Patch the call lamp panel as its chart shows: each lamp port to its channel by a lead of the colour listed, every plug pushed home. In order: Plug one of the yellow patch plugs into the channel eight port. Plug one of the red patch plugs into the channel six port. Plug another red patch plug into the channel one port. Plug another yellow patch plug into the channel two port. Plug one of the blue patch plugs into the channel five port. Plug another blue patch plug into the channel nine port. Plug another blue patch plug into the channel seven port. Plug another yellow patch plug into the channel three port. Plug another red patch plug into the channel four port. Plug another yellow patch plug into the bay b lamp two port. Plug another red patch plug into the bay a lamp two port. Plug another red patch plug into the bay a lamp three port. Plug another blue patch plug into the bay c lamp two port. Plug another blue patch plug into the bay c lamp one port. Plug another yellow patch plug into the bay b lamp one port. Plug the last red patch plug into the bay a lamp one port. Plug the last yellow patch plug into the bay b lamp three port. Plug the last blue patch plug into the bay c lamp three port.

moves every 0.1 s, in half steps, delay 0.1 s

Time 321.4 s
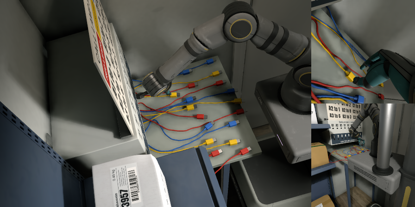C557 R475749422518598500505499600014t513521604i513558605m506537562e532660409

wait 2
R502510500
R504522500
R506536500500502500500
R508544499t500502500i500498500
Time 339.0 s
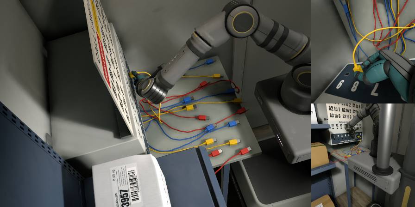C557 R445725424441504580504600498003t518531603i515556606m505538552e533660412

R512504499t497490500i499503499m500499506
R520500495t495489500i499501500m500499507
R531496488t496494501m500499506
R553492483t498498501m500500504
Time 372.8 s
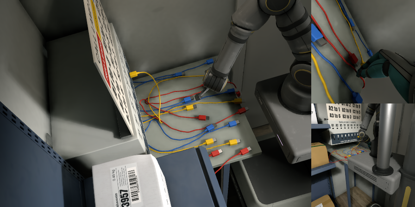C557 R518755426525597506477500597000t512537605i514545606m505537562e554642411

Ri501494498
Rt501504499i501496499
Rt501508497i501492497m500500499
Rt502513495i502487495m500500497
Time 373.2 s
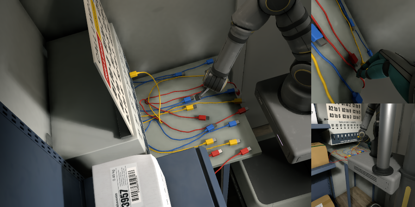C557 R518755426525597506477500597000t512536605i514545606m505537562e554642411

Rt502516494i502484493
Rm500500497
Rm500500497
Ri499486494
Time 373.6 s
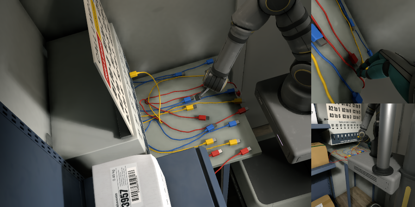C557 R518755426525597506477500597000t510539604i518542605m505537559e554642411

Rm500500497
Rt505510496
Rm500500498
Rm500500498
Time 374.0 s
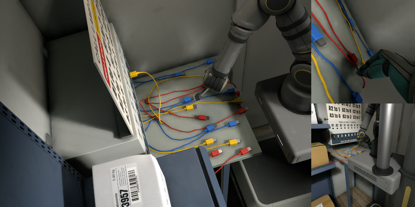C557 R518755426525597506477500597000t507542603i515538604m505538557e554642411

Rm500500498
Rm500500498
Rt505499500i499501500
Rt505498501i500502501m500499500
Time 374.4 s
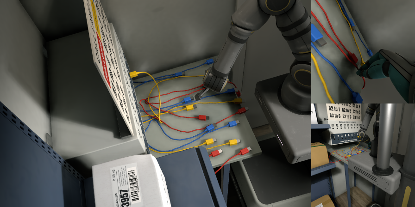C557 R518755426525597506477500597000t507542603i515538604m505538556e554642411

Rt505498500m500498502
Rt505500500i501500500
Rt504499500i500501500m500499503
Rt504501500i501500500m500500503
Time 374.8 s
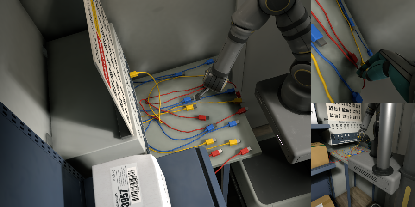C557 R518755426525597506477500597000t507539603i516539604m505536557e554642411

Ri501500500m500500501
hold
Rm500500499
Rm500500499
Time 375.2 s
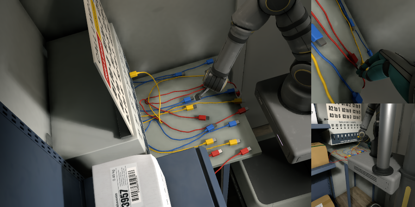C557 R518755426525597506477500597000t508540603i517539604m505536559e554642411

Rt503500499
hold
Rm500500499
hold
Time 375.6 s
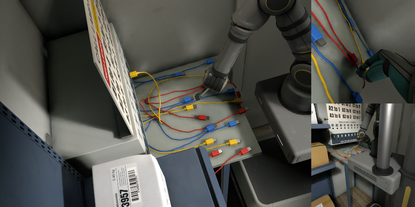C557 R518755426525597506477500597000t508540602i517539604m505536558e554642411

hold
hold
Rt502500500
Ri501501501
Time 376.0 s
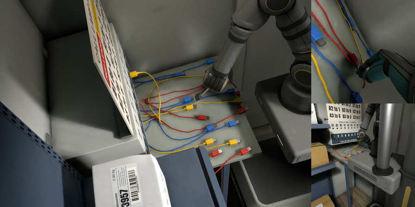C557 R518755426525597506477500597000t508539602i517539604m505536557e554642411

hold
hold
R498498504t502499501i500502501
R497498508t502496501i500504501m500500502
R497496514t502487501i500511502m500500504
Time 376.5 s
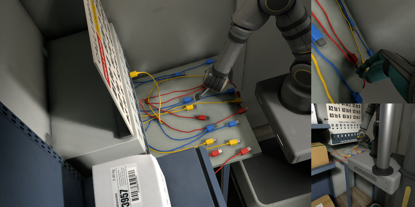C557 R518755426525597506477500597000t508539602i518539605m505536557e554642411

R497498516t502483501i499518502m500500505
Rt502486501i498517502
R499498508i498510500
Rt501498501i498504499
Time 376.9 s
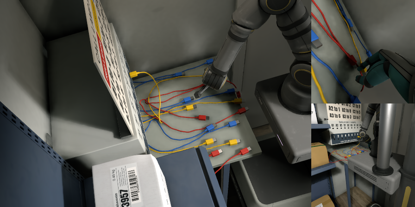C557 R518755428525597506477500597007t510525603i517553607m505536562e554642412

hold
Rt501500501i498500499
R500502500t501500500
R500510502i499499500
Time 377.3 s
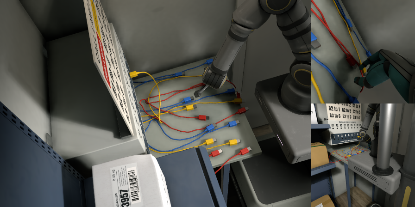C557 R518754428525597506477500597012t511522604i515557606m505536562e554642412

R500518504t502501500i499499499
R498522504
R498520504i499500500
R498514502
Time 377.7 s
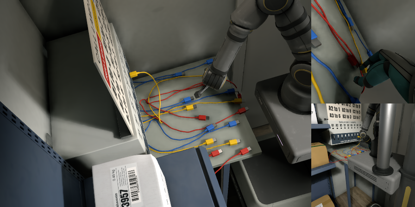C557 R518757429526596506477500597010t513523604i513555605m505536562e553643413

R500508502
hold
hold
hold
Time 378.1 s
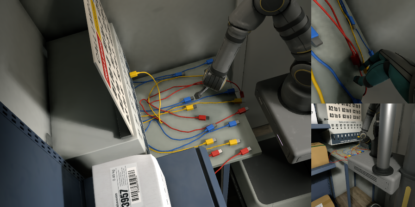C557 R518758429525597506477500597010t513523604i513556606m505536562e551644413

Rt500504500i501494500
hold
Ri501493500
Rt500503500i501494499
